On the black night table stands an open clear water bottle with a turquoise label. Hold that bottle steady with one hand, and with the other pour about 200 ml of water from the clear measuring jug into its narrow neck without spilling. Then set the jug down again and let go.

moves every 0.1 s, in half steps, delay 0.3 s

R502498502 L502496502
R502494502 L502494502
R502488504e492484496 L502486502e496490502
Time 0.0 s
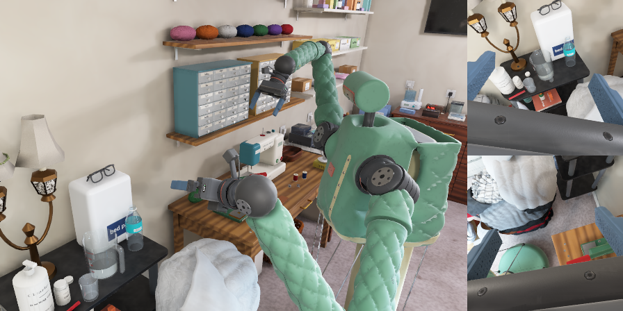C523 R533598600459579455425498566110e619549734 L478607446433531567573543553110e586693398

R504478504e492472496 L502476502e496480502
R504466502e492460496 L504464504e496468504
R504456502e492454494 L504458504e496462502
R502448504e492452494 L502448502e492454500
R502448502e492452494 L502446502e490452500
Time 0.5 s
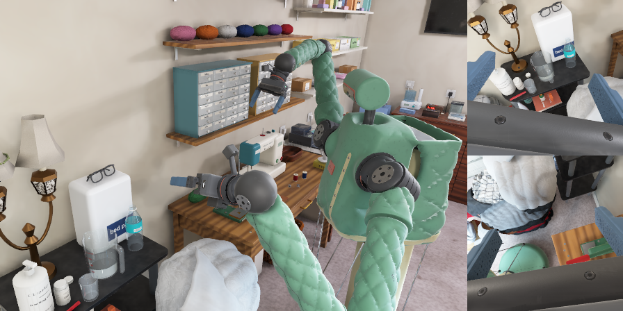C523 R533594600459579455425497566110e619547734 L478604445433531568573543553110e585690398

R502452502e492452494 L502450502e492456502
R502458502e490454496 L502456502e494460502
R502458504e490452496 L502456502e496460504
R502456504e492450496 L502454502e496458502
R504456502e492450494 L504454504e496458502
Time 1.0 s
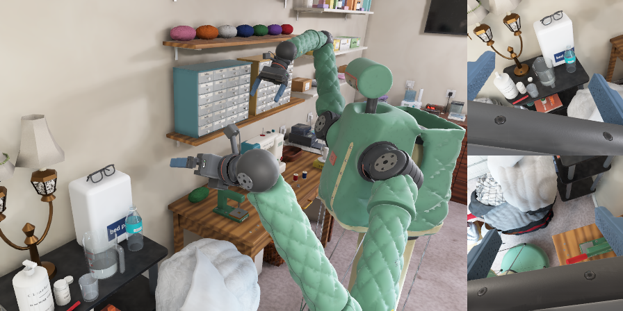C523 R533582600459579455425497566110e619536734 L478592446433531568573543553110e585679398

R504454502e492452494 L504454504e494458502
R502456502e492452494 L502456502e494460504
R502458504e490452494 L502456502e496460504
R502458504e490452496 L502456502e496460504
R502454502e492450494 L502452502e496458502
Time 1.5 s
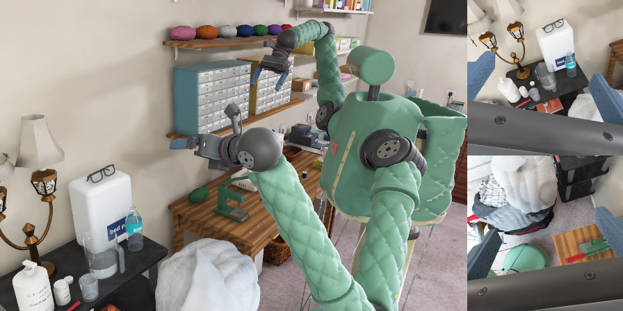C523 R533571600459579455425497566110e619525734 L478580446433531568573543553110e585668397

R502458502e492452494 L502456502e496460502
R504458502e492454494 L504456502e496460502
R504460504e490454496 L504460504e496462504
R502458504e490452496 L504456504e496460504
R502458504e490450494 L502456504e494460504
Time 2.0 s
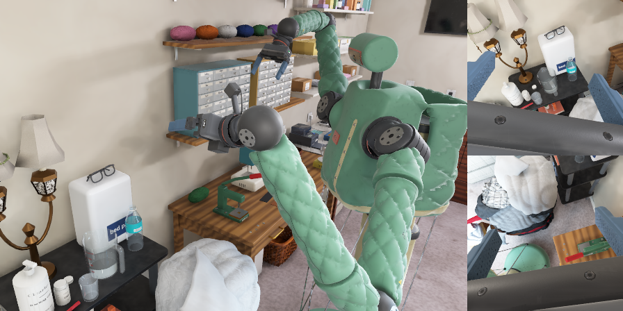C523 R533560600459579455425497566110e619514734 L478569445433531568573543553110e585657397

R502454502e492448494 L502452502e494458504
R504454502e492450494 L502454502e494458504
R504458502e490452494 L502458502e496460502
R502464504e490452494 L502464502e498464504
R502474504e490456494 L504472502e500472506
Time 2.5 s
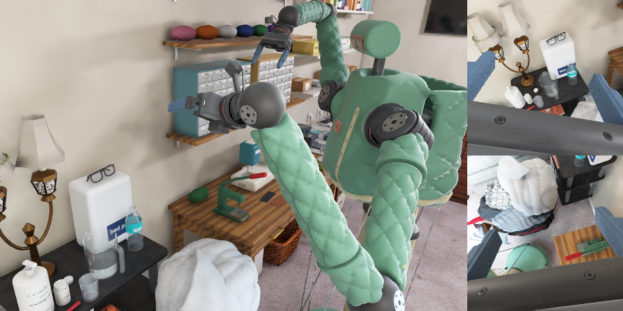C523 R533549600459579455425497566110e619503734 L478558446433531568573543553110e585646398

R504484504e490472494 L504482504e498486504
hold
hold
hold
L502496502
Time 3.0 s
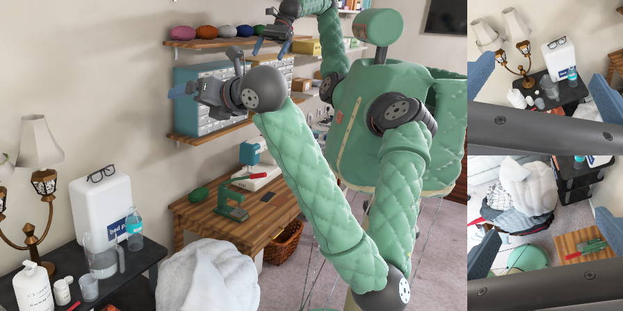C523 R533543600459579455424497566110e619494734 L478552446433531568573543553110e586638398

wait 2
R500498504
R494498508498500502500
R489500513
R485500517496502502500e480512509
R479502519494502502500e477518513
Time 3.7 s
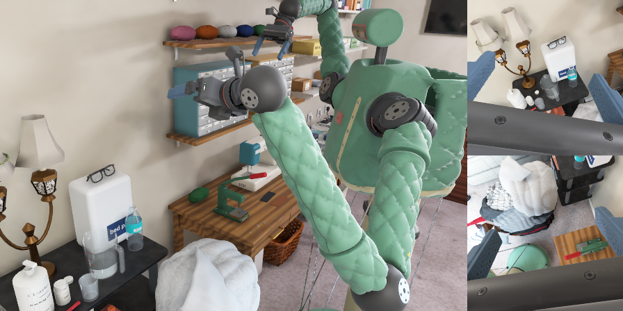C523 R533543600459579455424497566110e619494734 L478552445433531568573543553110e586638398

R475504523494502502500e475524517
R469506527494502502500e473528519
R465508530494504504500e471534523
R461512532492504504500
R457518534492504504500
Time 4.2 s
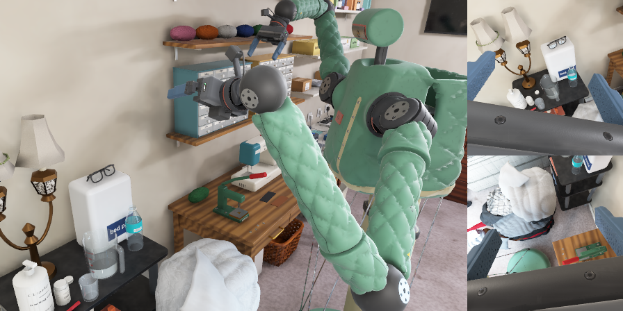C523 R527544603457577453425499566110e616500738 L478552445433531568573543553110e586638398

R454520536490504504500e465550528
R452526536490504506500e459562532
R450532536492504506500e459562528
R450538536492504504500e461564526
R448544536490504504500e463570526
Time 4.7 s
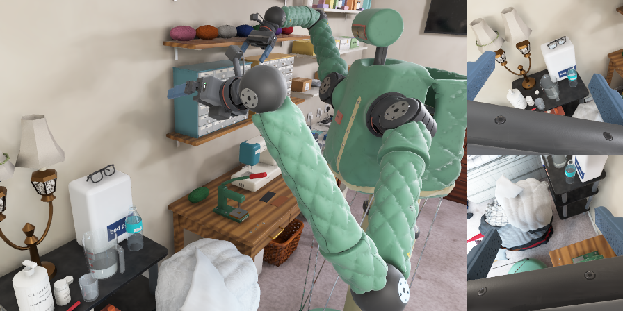C523 R516548611453572449427501569110e610513746 L478552446433531568573543553110e586638398

R447548532490504504500e461572522
R447554530490504504500e459576520
R447562526492504504500e455582518
R451566522492504504500e459580514
R455574518492504502500e458588512
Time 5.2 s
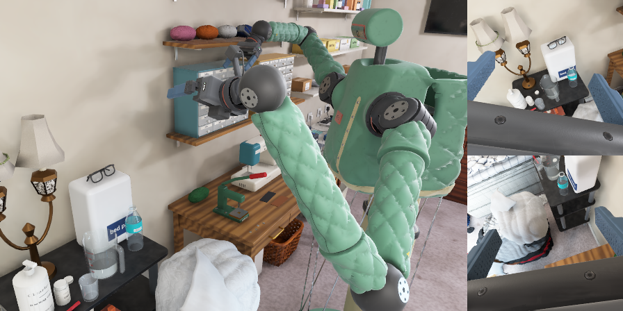C523 R501559620449565444429504570110e601534754 L478552446433531568573543553110e586638398

R457578514492504502500e460586508
R460582508492504502500e460594506
R466584501494502502500e460604504
R472586495494500502500e460618498
R478588491494500502500e460628496
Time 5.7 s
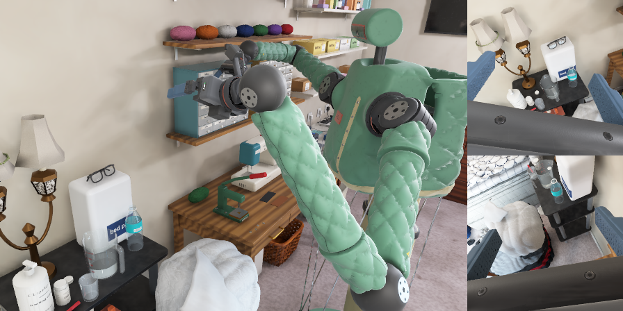C523 R487578625445559441431508572110e591559759 L478552446433531567573543553110e586638398

R481588485494500502500e464632492
R485584477494500504500e459640482
R487584469494500502500e457636476
R490582464496498502500e463624476
R494574460496498502500e465614472
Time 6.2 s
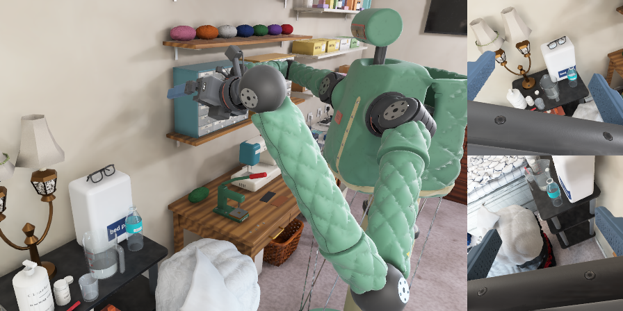C523 R478601623444555438431511572110e584580758 L478552446433531568573543553110e586638398

R498570458496498502500e469606469
R502566458496496502500e473596467
R506560458496496502500e475586467
R508554458496498502500e477580467
R508548460496498502500e479572467
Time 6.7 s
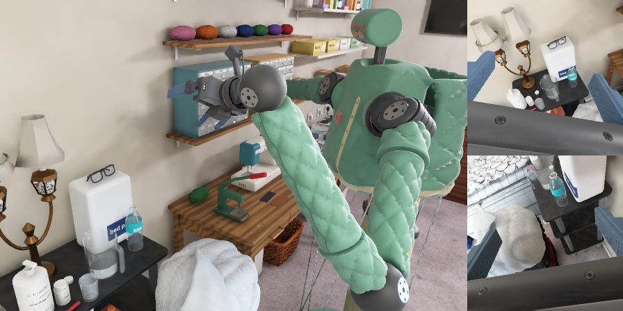C523 R474623613444550434430513570110e577606753 L478552446433531567573543553110e586638398

R508544462498496502500e481564469
R509538466498496502500e481556471
R509530468e483550475
R511524474498498502500e487542477
R509518480e487532479
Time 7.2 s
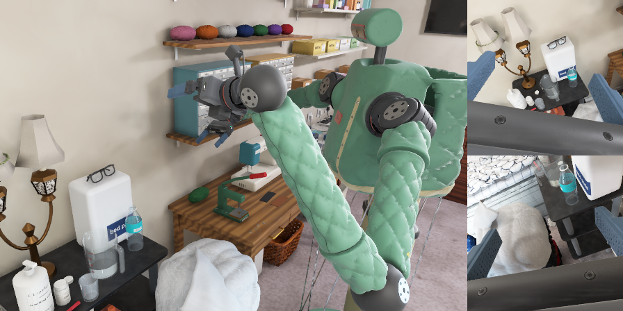C523 R475638602445547431427514567110e573624746 L478552446433531567573543553110e586638398

R507514486
R506506490498498500500
R504502496
R504498500500500500500
hold
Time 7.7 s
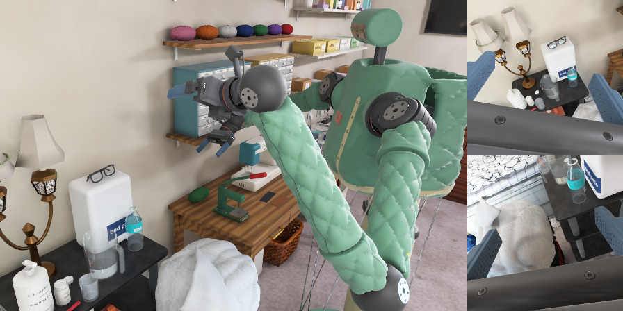C523 R477644595446546430426514566110e571632742 L478552446433531568573543553110e586638398

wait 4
R504496502
hold
R504496502
hold
hold
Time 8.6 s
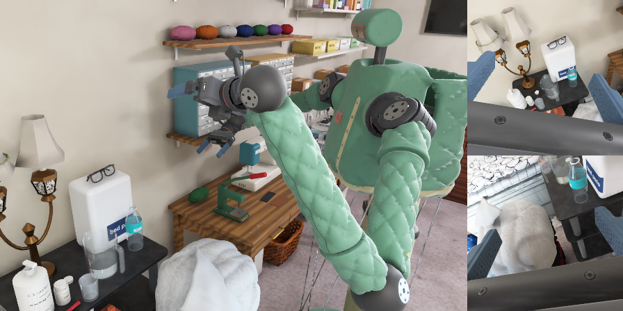C523 R477645594446546429426514565110e571633742 L478552446433531568573543553110e586638398

R496504496500500500474 L496510506500498498460
R488510491500500502500 L489526513500496496460
R475520483 L479550521502494494460
R465528477500500502500 L469568527502492492460
R455538472502502504500 L461586534502490490480e501542526
R448542466 L458592536502488490500e497544530
R446548462500502504500 L458596538502488490500e499544530
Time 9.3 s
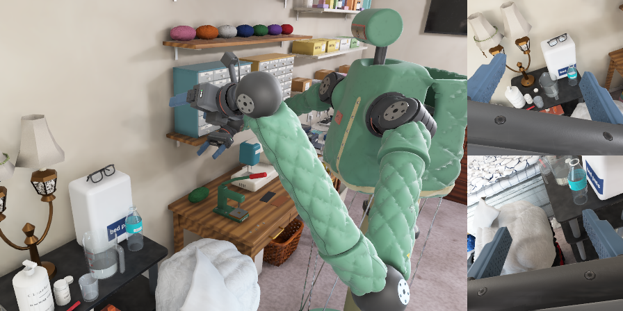C523 R475647592446545429425513565084e569637739 L475558448432533566573541555076e587640399

R444548462500500504500 L458596538501488488500e497540528
R444546462502500504500 L460596536501488488500e495540530
R442546462502502504500 L458596538501488488500e491540534
R444548460502502506500 L458596538503488488500e490538536
R444548462 L458596538501488488500e488538537
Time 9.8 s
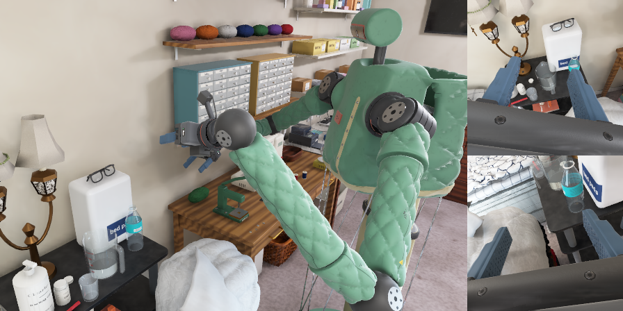C523 R460659583444544430426511566084e561651726 L463583457429538560571533562056e589651405

R444546462500502504500 L458596538501488488500e484538539
R442546462500502504500 L458596538501488488500e482536543
R444546462502502504500 L458596536501488488500e482536545
R442546462502502506500 L458598538501486488500
R444548464e459522438 L458594536502486490500
